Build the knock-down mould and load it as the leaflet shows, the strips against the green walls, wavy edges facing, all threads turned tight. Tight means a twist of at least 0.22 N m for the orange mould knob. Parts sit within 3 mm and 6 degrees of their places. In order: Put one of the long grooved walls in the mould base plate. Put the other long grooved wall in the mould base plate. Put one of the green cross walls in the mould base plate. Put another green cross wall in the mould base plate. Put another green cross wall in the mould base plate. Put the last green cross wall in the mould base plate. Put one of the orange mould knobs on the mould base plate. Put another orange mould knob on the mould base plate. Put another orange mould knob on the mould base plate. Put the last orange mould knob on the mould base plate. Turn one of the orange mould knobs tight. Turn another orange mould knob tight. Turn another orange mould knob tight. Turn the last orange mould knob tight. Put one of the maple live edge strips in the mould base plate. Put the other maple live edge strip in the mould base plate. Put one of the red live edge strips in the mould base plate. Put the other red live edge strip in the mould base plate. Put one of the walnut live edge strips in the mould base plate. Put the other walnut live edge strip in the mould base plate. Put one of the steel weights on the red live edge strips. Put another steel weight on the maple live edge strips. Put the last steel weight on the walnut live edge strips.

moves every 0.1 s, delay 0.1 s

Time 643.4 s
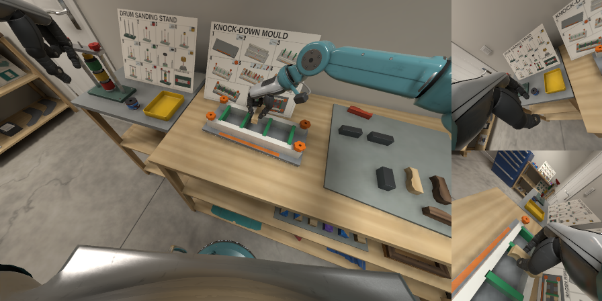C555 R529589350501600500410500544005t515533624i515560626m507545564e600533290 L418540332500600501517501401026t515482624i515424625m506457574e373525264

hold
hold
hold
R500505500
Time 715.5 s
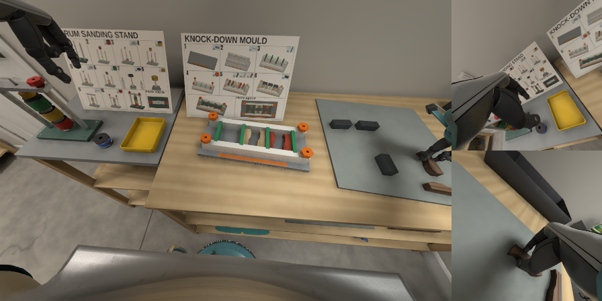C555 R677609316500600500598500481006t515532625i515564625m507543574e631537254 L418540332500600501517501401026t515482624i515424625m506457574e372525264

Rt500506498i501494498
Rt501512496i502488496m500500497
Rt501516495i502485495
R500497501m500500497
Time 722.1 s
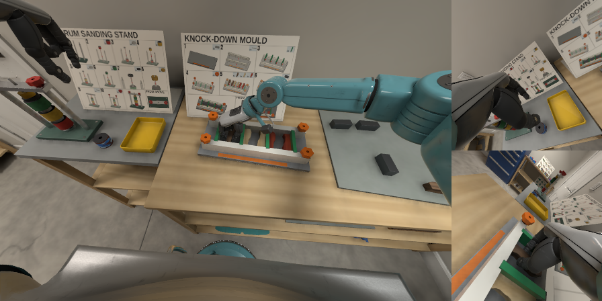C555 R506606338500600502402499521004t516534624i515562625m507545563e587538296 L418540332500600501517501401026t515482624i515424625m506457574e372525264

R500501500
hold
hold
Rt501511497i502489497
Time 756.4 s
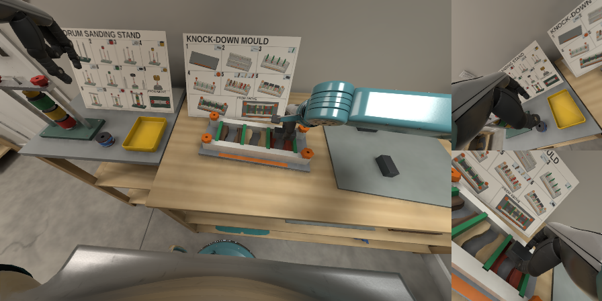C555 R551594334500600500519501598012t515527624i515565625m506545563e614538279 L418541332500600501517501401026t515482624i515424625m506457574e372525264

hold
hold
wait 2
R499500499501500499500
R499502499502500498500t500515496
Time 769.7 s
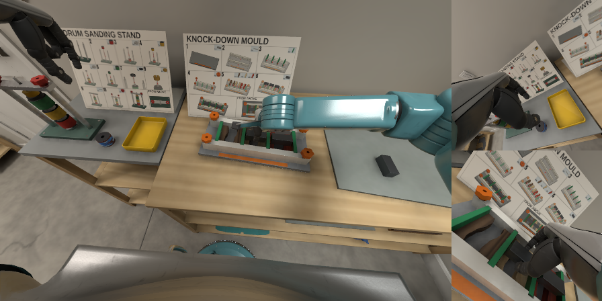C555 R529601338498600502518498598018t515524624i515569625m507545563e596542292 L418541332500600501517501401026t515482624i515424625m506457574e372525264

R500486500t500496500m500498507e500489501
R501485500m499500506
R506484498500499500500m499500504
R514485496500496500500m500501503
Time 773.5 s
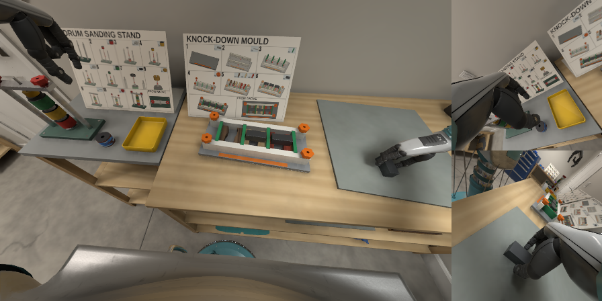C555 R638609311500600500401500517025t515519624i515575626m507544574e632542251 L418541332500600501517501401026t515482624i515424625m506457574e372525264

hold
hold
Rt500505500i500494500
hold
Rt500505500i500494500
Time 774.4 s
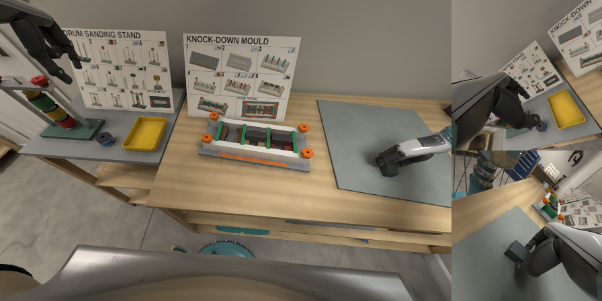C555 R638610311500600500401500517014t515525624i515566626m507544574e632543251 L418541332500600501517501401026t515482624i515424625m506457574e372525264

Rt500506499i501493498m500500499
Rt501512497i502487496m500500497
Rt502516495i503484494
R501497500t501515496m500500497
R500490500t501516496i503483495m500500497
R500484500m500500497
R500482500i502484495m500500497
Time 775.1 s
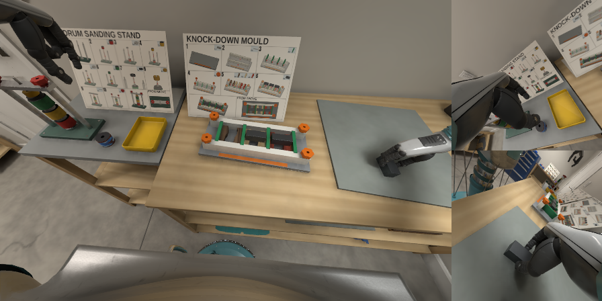C555 R638608311500600500401500517012t515526624i516564625m507544570e632542250 L418541332500600501517501401026t515482624i515424625m506457574e372525264

R500480500500501500500
R499476501500502501500m500500497e502489495
R493472502500504501500
R484469503500507500500m500500497
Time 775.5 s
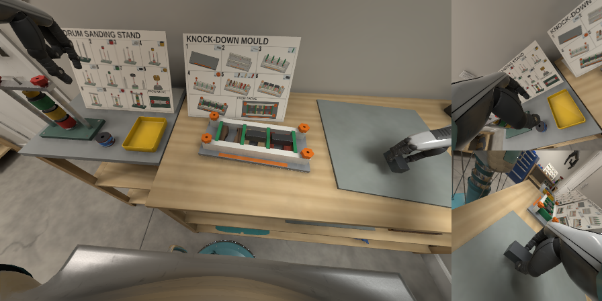C555 R638600311500600500402500518012t515526624i515564625m507544567e633539249 L418541332500600501517501401026t515482624i515424625m506457574e372525264

R472473506500510500500
R459481509500513500500
R448489512500516500500t502517495m500501499
R440494514500519501500
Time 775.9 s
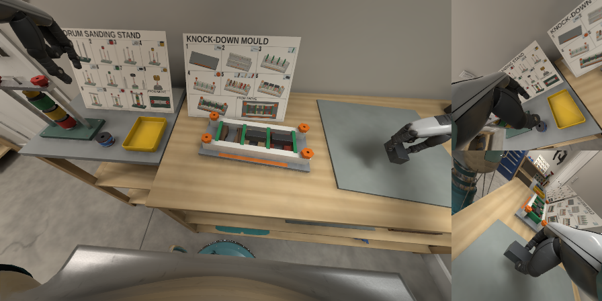C555 R627590314500600500405500532012t515526624i515564625m507544564e635536241 L418541332500600501517501401026t515482624i515424625m506457574e372525264

R436497515500522501500
R435499515501523501500
R435499515501524501500e498497510
R435498515501525501500e496494518
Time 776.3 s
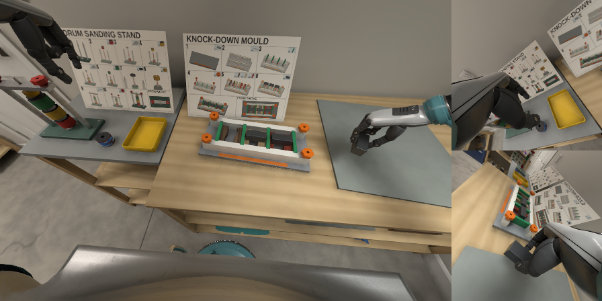C555 R601589320501600499419501559013t516526624i515564625m507545563e635536239 L418541332500600501517501401026t515482624i515424625m506457574e372525264

R435497515501525501500e493493527
R436498514501524501500e488494537
R437499514500524501500e482494546
R437499515500525501500e473495555
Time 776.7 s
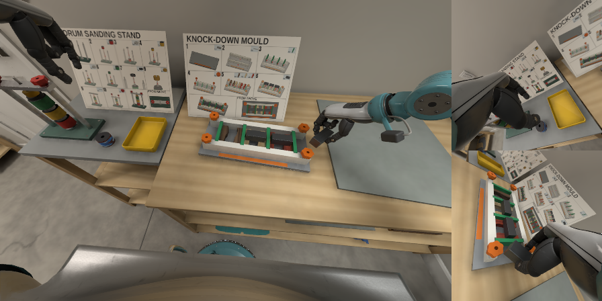C555 R574589326500600499445501583013t516526624i515564625m507545563e632533250 L418541332500600501517501401026t515482624i515424625m506457574e372525264

R436499516501525500500e463496561
R435498516501524500500e454497562
R435498515500523501500e445498559
R436498515500522501500e438499553
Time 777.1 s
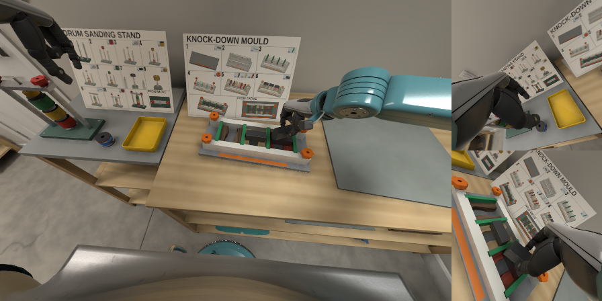C555 R547589333500600500477501597013t516526624i515564625m507545563e618531275 L418541332500600501517501401026t515482624i515424625m506457574e372525264

R439499514501520500500e435500544
R445499512501517500500e436501534
R452500510500514500500e443502524
R460502509500511500500e452503516
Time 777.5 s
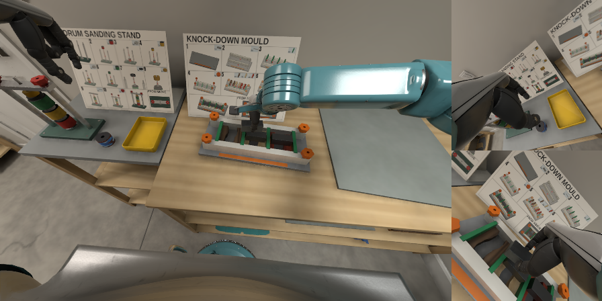C555 R521589339500600500506500600013t516526624i515564625m507545563e591531294 L418541332500600501517501401026t515482624i515424625m506457574e372525264

R470506507501508500500e462505510
R481511504501505500500e477507505
R491512502e488507502
R497509501e495505501
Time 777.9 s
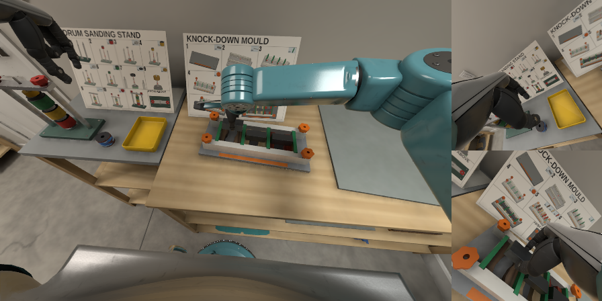C555 R508592342500600500519500598013t516526624i515564625m507545563e574534299 L418541332500600501517501401026t515482624i515424625m506457574e373525264

R499504500e500503500
Re501501500
R501499500
hold
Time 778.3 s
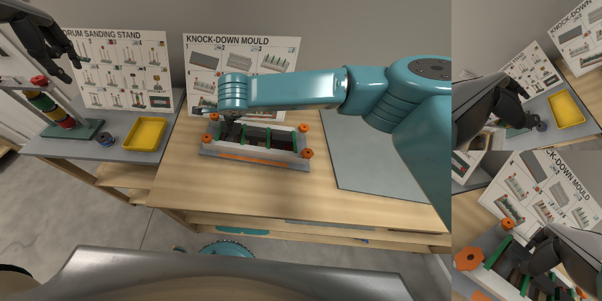C555 R507595342500600500519500598013t516526624i515564625m507545563e573535300 L418541332500600501517501401026t515482624i515424625m506457574e372525264

hold
hold
R500501500501500501500
R501503500
R501504500502499501500
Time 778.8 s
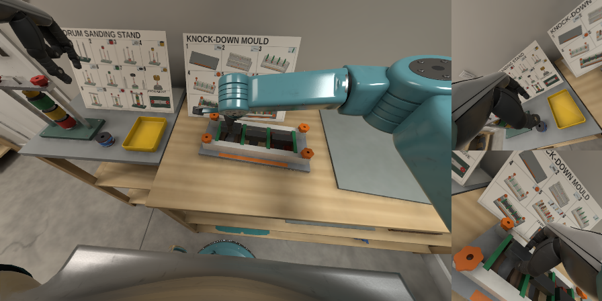C555 R507595342499600501519499598013t516526624i515564625m507545563e574536300 L418541332500600501517501401026t515482624i515424625m506457574e372525264

R501504500
R501506500
R501508500
R500508500
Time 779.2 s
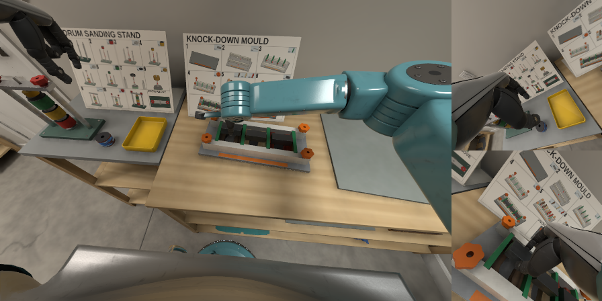C555 R508598342499600503518498598013t516526624i515564625m507545563e575537299 L418541332500600501517501401026t515482624i515424625m506457574e372525264

R500507500
R500505500
R500503500t500517496
hold
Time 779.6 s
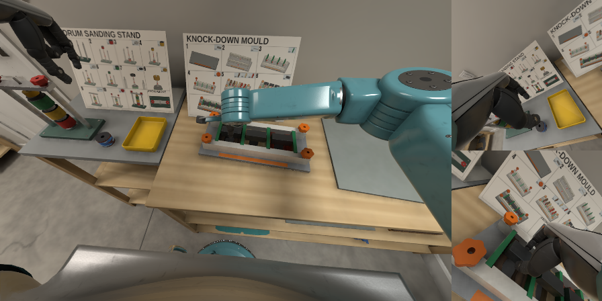C555 R508601342499600502518498598013t516526624i515564625m507545563e574540299 L418541332500600501517501401026t515482624i515424625m506457574e372525264

hold
R500500499t500513497i502488497
Rt500504499i500496499
Rt500499500i500501500
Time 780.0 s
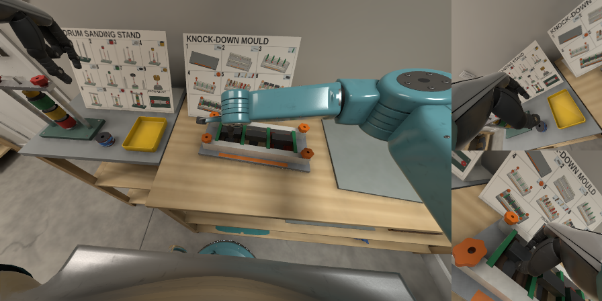C555 R508602342498600503518498598013t515526625i515564626m507545563e574540299 L418541332500600501517501401026t515482624i515424625m506457574e372525264

Rt500498500
R500499500t500498500i500501500
R500498500t500497500i500501500
R500495500t500495500i500506500m500500502
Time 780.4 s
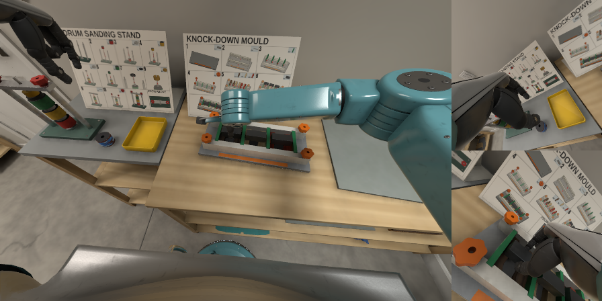C555 R508601342498600503518498598016t515524625i515567626m507545563e574540299 L418541332500600501517501401026t515482624i515424625m506457574e372525264

R500490500t500490500i500511499m500499505
R500487500t500486500i500515500m500498507
R500485500t500484500i500517500m499499507e501489500
R500483500t500489500m499500506e501487500
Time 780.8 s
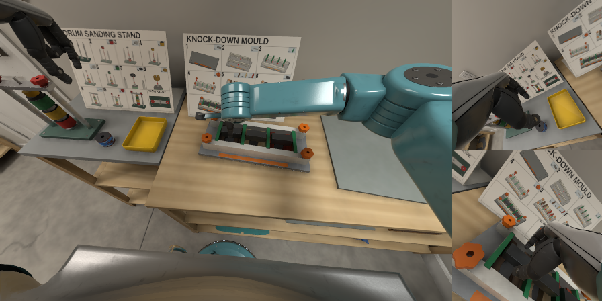C555 R508597342498600503518498598034t515513625i515580626m507543569e575538299 L418541332500600501517501401026t515482624i515424625m506457574e372525264

R501480499e503487499
R502475497m500500502e504486499
R503470493e506483498
R506466487e509482497
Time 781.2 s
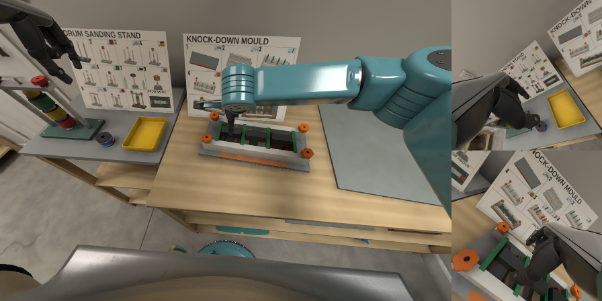C555 R508588341498600503518498598047t515504625i515589626m506543574e576532299 L418541332500600501517501401026t515482624i515424625m506457574e372525264

R509465480e513480495
R511470476500500500500e516481494
R511475475
R511482477
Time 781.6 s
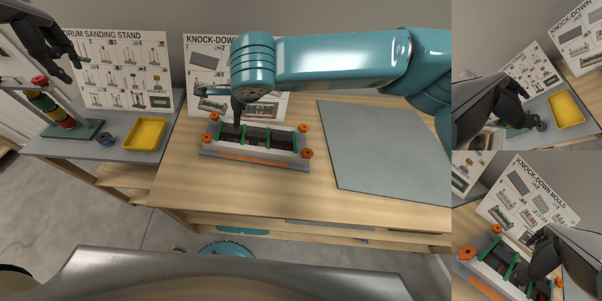C555 R512574333498600503518497598047t515504625i515589626m506543574e581524297 L418541332500600501517501401026t515482624i515424625m506457574e372525264

R509487481
R505493489
hold
hold
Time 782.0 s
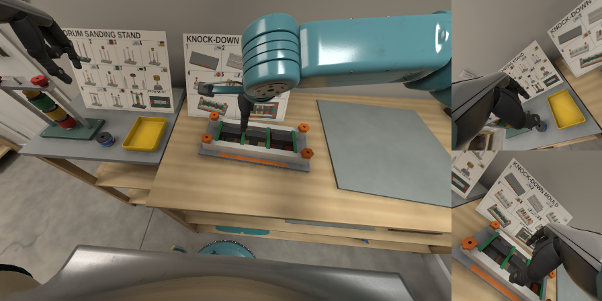C555 R515569326498600503518497598047t515504625i515589626m506543574e585521295 L418541332500600501517501401026t515482624i515424625m506457574e372525264

hold
hold
hold
hold
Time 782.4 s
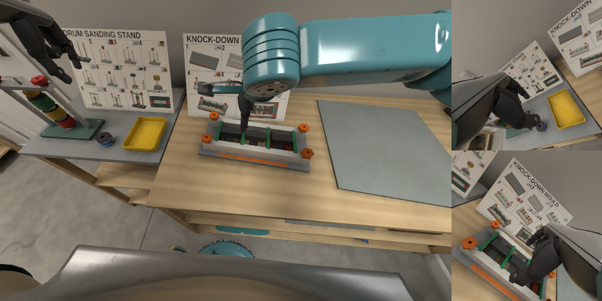C555 R515569326498600503518497598047t515504625i515589626m506543574e585521295 L418541332500600501517501401026t515482624i515424625m506457574e372525264

hold
hold
hold
hold
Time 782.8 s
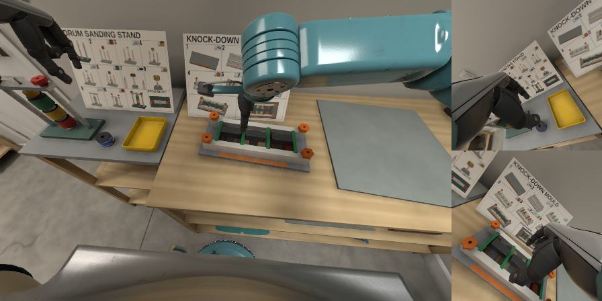C555 R515569326498600503518497598047t515504625i515589626m506543574e585521295 L418541332500600501517501401026t515482624i515424625m506457574e372525264

done
